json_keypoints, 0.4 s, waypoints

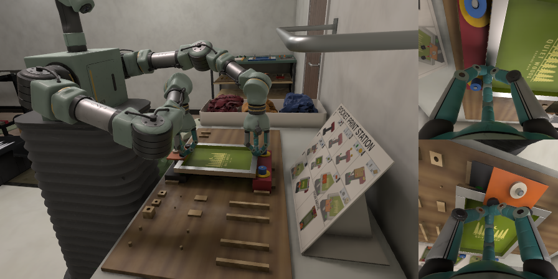R 373 -8 111, 0 0 -100, 25 97 0, 0, tips 0 -5 143, 8 4 139, -4 5 143. L 625 48 97, 0 0 -100, -81 -59 0, 0, tips 0 4 146, 5 -5 146, -5 -5 146. Base. Camera 661 -829 521, -21 90 -39, 98 21 -6
{"right": {"points": [372.3, -8.3, 231.4, 370.3, -17.7, 111.4, 375.3, 1.7, 111.5], "thumb": [0.0, -4.6, 143.2], "index": [7.6, 4.0, 139.4], "middle": [-4.3, 5.1, 142.7]}, "left": {"points": [624.7, 48.4, 217.1, 616.4, 42.5, 97.1, 632.6, 54.2, 97.1], "thumb": [0.0, 3.9, 146.1], "index": [5.4, -4.9, 146.0], "middle": [-5.4, -4.8, 146.0]}, "base": [0.0, 0.0, 0.000]}

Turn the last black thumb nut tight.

{"right": {"points": [370.4, -6.6, 225.4, 364.9, -24.8, 105.4, 374.7, 11.8, 105.4], "thumb": [0.0, -19.5, 146.3], "index": [16.9, 9.2, 146.8], "middle": [-15.4, 9.2, 146.7]}, "left": {"points": [624.8, 48.5, 213.7, 607.0, 35.9, 93.7, 642.1, 61.2, 93.7], "thumb": [0.0, -16.3, 133.7], "index": [-18.6, 10.3, 126.9], "middle": [18.6, 10.4, 127.0]}, "base": [0.0, 0.2, 0.001]}
